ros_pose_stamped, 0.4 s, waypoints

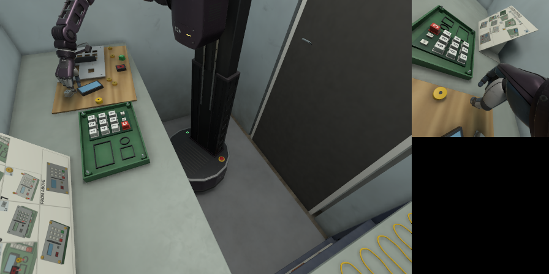R 510 -250 952, 0 1 -100, 74 67 0, 16, tips 12 19 104, 13 60 105, 6 36 62, -9 34 55, -18 34 49. Base. Camera 678 597 1501, -51 -39 -77, -68 73 7
pose: {position: {x: 0.5098, y: -0.2497, z: 0.9518}, orientation: {x: -0.404, y: -0.915, z: -0.003, w: 0.004}}
gripper: {position: 0.0163}
thumb: {thumb_x: 0.0125, thumb_y: 0.0192, thumb_z: 0.1040}
index: {index_x: 0.0126, index_y: 0.0601, index_z: 0.1052}
middle: {middle_x: 0.0055, middle_y: 0.0361, middle_z: 0.0619}
ring: {ring_x: -0.0086, ring_y: 0.0338, ring_z: 0.0552}
little: {little_x: -0.0183, little_y: 0.0337, little_z: 0.0491}
base: {forward: 0.0000, left: 0.0000, turn_left: 0.000}

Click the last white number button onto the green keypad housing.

pose: {position: {x: 0.5313, y: -0.3593, z: 0.9525}, orientation: {x: -0.484, y: -0.875, z: -0.001, w: -0.001}}
thumb: {thumb_x: 0.0121, thumb_y: 0.0193, thumb_z: 0.1040}
index: {index_x: 0.0126, index_y: 0.0597, index_z: 0.1051}
middle: {middle_x: 0.0055, middle_y: 0.0361, middle_z: 0.0622}
ring: {ring_x: -0.0086, ring_y: 0.0338, ring_z: 0.0553}
little: {little_x: -0.0180, little_y: 0.0326, little_z: 0.0505}
base: {forward: 0.0001, left: 0.0000, turn_left: 0.000}
